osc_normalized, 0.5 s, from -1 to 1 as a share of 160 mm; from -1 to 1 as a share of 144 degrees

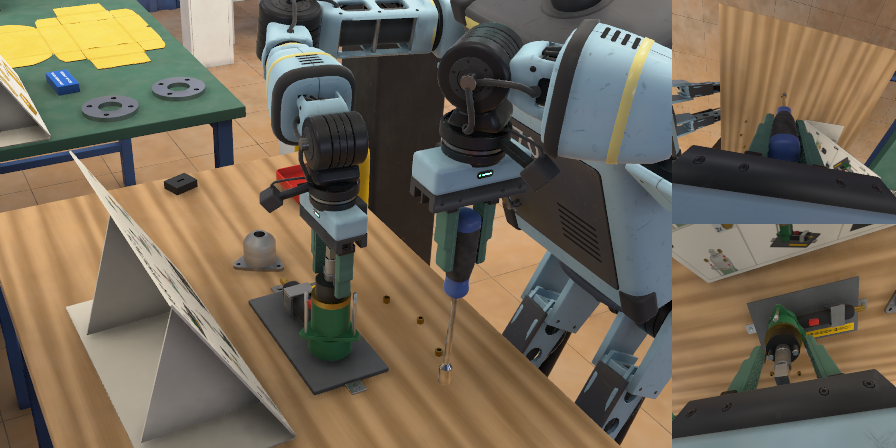R 450 -1 140, 1 0 -100, 1 -100 0, 58. L 437 273 334, 1 0 -100, 100 -1 1, 29. Base. Camera 924 925 849, -39 -76 -51, -89 45 2

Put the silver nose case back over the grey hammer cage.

[0.003, -0.123, 0.401, 0.001, -0.001, 0.000, -0.12, 0.000, 0.000, 0.000, 0.000, 0.000, 0.000, 1.00, 0.000, 0.000, 0.000]
